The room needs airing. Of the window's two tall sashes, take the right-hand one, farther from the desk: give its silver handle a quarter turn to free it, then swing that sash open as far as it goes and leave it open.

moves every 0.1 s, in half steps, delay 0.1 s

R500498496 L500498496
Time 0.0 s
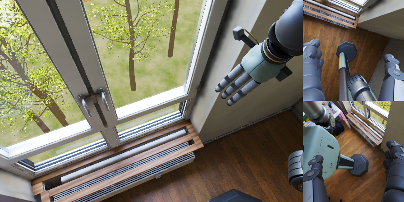C559 R709629334427568496519526595126t500425645i523574647m500574647r477574647e792611258 L562616337503597525580483558126t500576645i523426647m500426647r477426647e630585302

L495500499495502503500t500496500i500504500m500504500r500504500
L487500501489508509500t500492500i500508500m500508500r500508500e503506536
R499500498 L475504506482514513500t500490500i500510500m500510500r500510500e501510551
L468508510477518516500t500489500i500510500m500510500r500510500e498516562
L461514512472524519500t500491500i500510500m500510500r500510500e492518563
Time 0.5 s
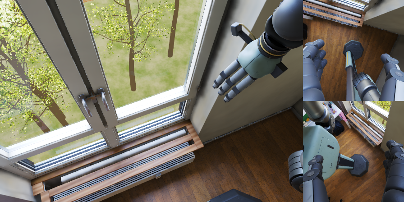C559 R709629334427568496519526595126t500425645i523574647m500574647r477574647e792611258 L558617337497599515585495553114t500567645i523435647m500435647r477435647e630586308

L454518514467528520500t500492500i500511500m500511500r500511500e485516553
L449526512466530518500t500494500i500511500m500511500r500511500e478510537
L449532512467534515500t500494500i500511500m500511500r500511500e470506520
L447536513468534512500t500494500i500511500m500511500r500511500e468500505
R500498496 L446540514468534510500t500493499i500504500m500504500r500504500e467498496
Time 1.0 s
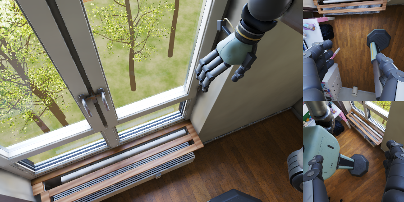C559 R709629334427568496519526594126t500425645i523574647m500574647r477574647e792612258 L546623341483598490594519527090t500558646i523450647m500450647r477450647e625590320

L445544517469536507500t500491499i500505500m500505500r500505500e469498500
L446550519469538507500t500490500i500504500m500504500r500504500e469502507
L444556520470540504500t500497500i500501500m500501500r500501500e465506512
L440560520471540501500t500493500i500505500m500505500r500505500e464510517
L440564520474540499500t500501500i500502500m500502500r500502500
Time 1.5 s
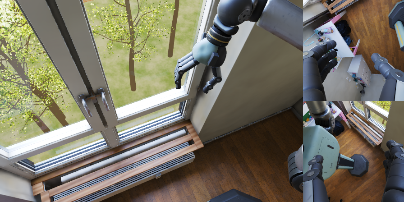C559 R709629334427568496519526594126t500425645i523574647m500574647r477574647e792611258 L529638347468589468595527481073t500548645i523457647m500457647r477457647e616590321

L440568520476542498500t500498500
L439568518476542498500t500498500i500501500m500501500r500501500
L440570517477540497500t500486498i500507499m500507499r500507499
L441574519478540495500t500499500i500499500m500499500r500499500
L440574520481542495500t500498500i500499500m500499500r500499500
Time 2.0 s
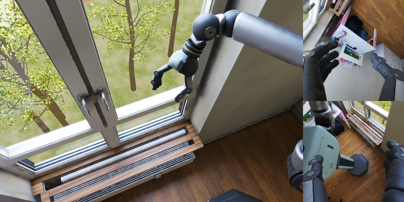C559 R709629334427568496519526595126t500425645i523574647m500574647r477574647e792611258 L511657353457582462580515442061t500541645i523462646m500462646r477462646e605594327

L437576519482544494500t500503500i500496500m500496500r500496500
L439576518485544495500e464524522
L440576517486542497500i500499500m500499500r500499500e471526522
L442576516489542497500e467526520
L444576515491544496500e470526520
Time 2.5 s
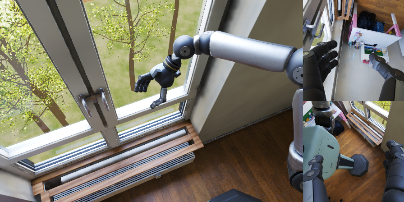C559 R709629334427568496519526595126t500425645i523574647m500574647r477574647e792611258 L494679360446578468550499414066t500542645i523459647m500459647r477459647e594601334

L443576514492546498500
L447568513493542500500
L457556510496534500500e476524515
L474534504500522500500e493516516
L492510498500510500500e500506507
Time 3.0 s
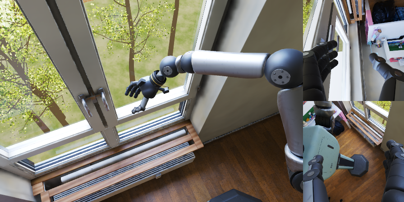C559 R709629334427568496519526594126t500425645i523574647m500574647r477574647e792611258 L480697365439577482518492402066t500543645i523459647m500459647r477459647e585609338

hold
hold
hold
hold
hold
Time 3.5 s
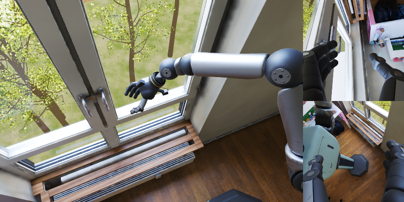C559 R709629334427568496519526595126t500425645i523574647m500574647r477574647e792611258 L479698365438577485513492401066t500543645i523459647m500459647r477459647e585609339

L500496493
hold
hold
hold
L501498497
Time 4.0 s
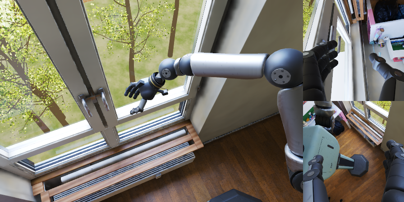C559 R709629334427568496519526595126t500425645i523574647m500574647r477574647e792611258 L479698365438577485514492401066t500543645i523459647m500459647r477459647e585609339

L499502498501502502500t500498500i500502500m500502500r500502500
L487518501501512502500t500495500i500505500m500505500r500505500
L474536504500524500500t500491500i500509500m500509500r500509500
L461552505499534503500t500489500i500511500m500511500r500511500e474528511
L453562507501542506500t500496500i500502500m500502500r500502500e466536514
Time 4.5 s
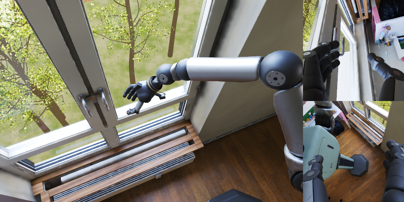C559 R709629334427568496519526594126t500425645i523574647m500574647r477574647e792611258 L475704366436577493501492400055t500537645i523465647m500465647r477465647e582610338

L454562509505544509500t500486497i500507499m500507499r500507499e458536504
L456560508508544509500t500499500i500502500m500502500r500502500e456542505
L458558504510544513500t500499500i500501500m500501500r500501500e449548501
L458554504514544515500t500489498i500507499m500507499r500507499e443550490
L463552504515544517500t500500501i500501500m500501500r500501500e439562492
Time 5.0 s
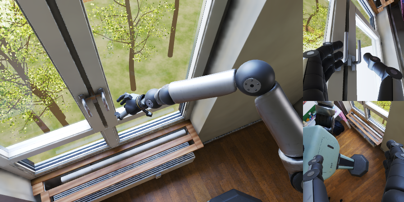C559 R709629334427568496519526594126t500425645i523574647m500574647r477574647e792611258 L462721370433570524462495408042t500530644i523470646m500470646r477470646e571621340

L464546503518542517500t500495500i500503500m500503500r500503500e442570493
L466540502521538520500t500505502i500499501m500499501r500499501
L469536500522536522500
L475530497522530522500t500503500i500499500m500499500r500499500
L482520497521524520500t500502500
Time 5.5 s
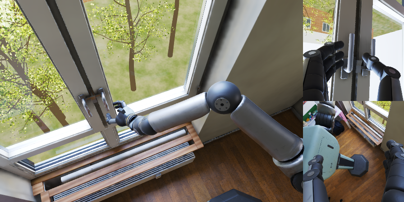C559 R709629334427568496519526594126t500425645i523574647m500574647r477574647e792611258 L453733372437551558432499426038t500529645i523472647m500472647r477472647e554640336

L489512497517518516500
L493506497511512510500
L498502497508506505500
hold
hold
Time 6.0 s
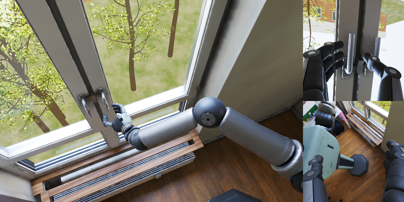C559 R709629334427568496519526595126t500425645i523574647m500574647r477574647e792611258 L450736372440538570424500435040t500529645i523472646m500472646r477472646e546653330

hold
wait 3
L503496498
hold
hold
hold
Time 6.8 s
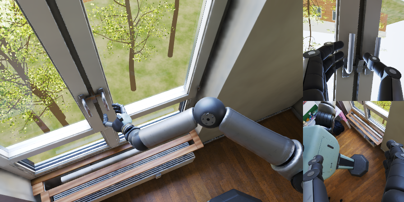C559 R709629334427568496519526595126t500425645i523574647m500574647r477574647e792611258 L450736372440538570424500435040t500530645i523472646m500472646r477472646e546653330

hold
L494506509
L485514521500502500500t500498500i500501500m500501500r500502500
L477518532t500497499r500501500
L472520535t500490497i500505499m500505499r500505499
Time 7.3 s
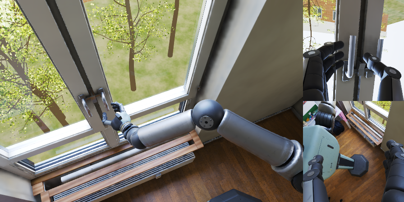C559 R709629334427568496519526595126t500425645i523574647m500574647r477574647e792611258 L448738376441538571423500436039t500529645i523472646m500472646r477473646e545656329

L473516533t500497500i500503500m500503500r500502500
L478512525t500496501i500505500m500505500r500505500
L486508515t500496502i500507501m500507501r500507501
L494504509t500492500i500510500m500510500r500510500
L496500505t500494500i500505500m500505500r500505500
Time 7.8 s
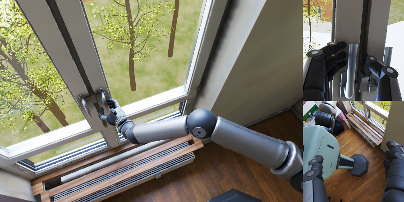C559 R709629334427568496519526594126t500425645i523574647m500574647r477574647e792611258 L442743384441538571423500436026t500522645i523479647m500479647r477479647e542665326

L498500501t500489496i500505498m500505498r500505498
L500498500500500500500t500499500i500501500m500501500r500501500
Lt500498500i500504500m500504500r500504500
Lt500499502i500503501m500503501r500503501
Lt500498500i500501500m500501500r500501500
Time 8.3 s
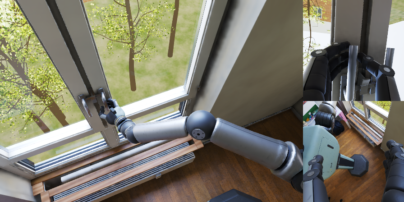C559 R709629334427568496519526595126t500425645i523574647m500574647r477574647e792611258 L441744385441538571423500436012t500516644i523485646m500485646r477485646e542666325

Lt500486494i500507497m500506497r500506497
Lt500478488i500512495m500511495r500511495
L508496498505500492500t500482490i500510495m500509496r500509496
L514496501512500486500t500490496i500509497m500505499r500505499
L525494503520500479500t500495498i500506498m500502500r500499501
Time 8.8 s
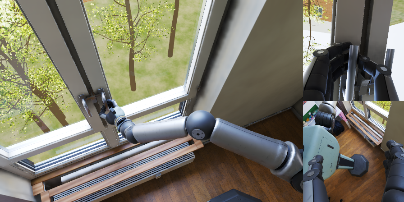C559 R708629335427568496519526594126t500425645i523574647m500574647r477574647e792611258 L441744385442538572424504436000t500506641i523489645m500492644r477495642e542666325

L534492505524500474500t500495498i500504499r500498502
L537488508526500473500t500495498i500501500m500501500r500497502
L539488511526498473500t500495498i500498501m500498501r500497502
L537486511525496471500t500496498m500497501r500496501
L531482509525496471500t500502501i500496502m500495502r500495502
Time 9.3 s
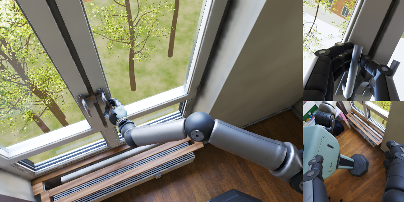C559 R709629334427568496519526594126t500425645i523574647m500574647r477574647e792612258 L446742387449535578428532438001t500512644i523492645m500493644r477493645e541666324

L529480508526496473500m500496502
L530478510527494472500t500497500
L530476510526494470500t500492498e508494514
L530476510525494471500t500489497
L528474511523492472500t500487496
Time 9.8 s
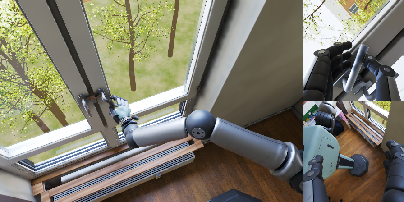C559 R708629334427568496519526595126t500425645i523574647m500574647r477574647e792612258 L453739389454529584446565447017t500523648i523488647m500488647r477488646e542665325

L527470509524492469500t500485495
L524466509524492469500t500484495
L521464508523490472500t500483494
L521460508522490470500t500483494e510476517
L519460507522490470500t500482493e513476518
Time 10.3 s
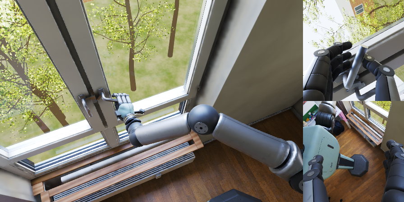C559 R709629334427568496519526594126t500425645i523574647m500574647r477574647e792612258 L457734391454526585468584457014t500520647i523488647m500488647r477488647e543660327

L516458507522488470500t500482493
L512458504521488469500t500483493
L508456502519488470500t500484493
L507456500517488471500
L506458499515492470500t500485494
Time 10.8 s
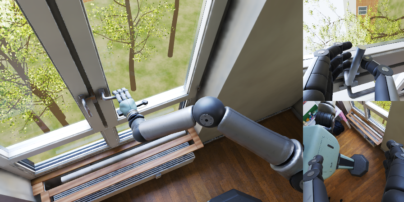C559 R709629335427568496519527594126t500425645i523574647m500574647r477574647e792611258 L460726393451524584502596473008t500514645i523488647m500488647r477488647e546653330

L502462496514496468500
L501470495511498472500
L499474494508500479500
L500478496505500490500t500487495
hold
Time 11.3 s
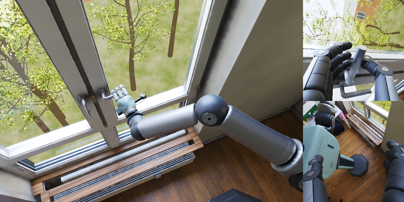C559 R708629335427568496519527594126t500425645i523574647m500574647r477574647e792611258 L459721393455527585527595483009t500515645i523488647m500488647r477488647e547648329

Lt500485494
hold
L503482493t500484493
L506482487499502498500
L509484480497500499500t500483492
L516488472491500505500
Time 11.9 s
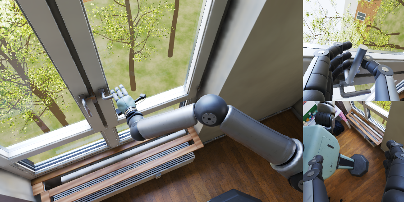C559 R709629335427568496519527594126t500425645i523574647m500574647r477574647e792611258 L460721392455527585527595484010t500516646i523488647m500488647r477488647e547648329

L522494463487500510500t500482492
L529500452482498513500t500482492
L535504442478496511500
L547504427478494502500
L556500415479494489500t500488494
